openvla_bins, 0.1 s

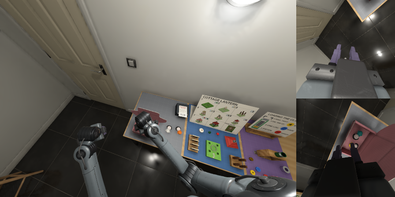R -49 226 706, -10 55 83, -33 -81 49, 31. L -312 225 686, -8 24 97, 31 93 -20, 30. Base. Camera 949, 0 -52 -85

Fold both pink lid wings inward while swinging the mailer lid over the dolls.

128 128 128 128 128 128 84 128 128 128 128 128 128 82 131 137 120
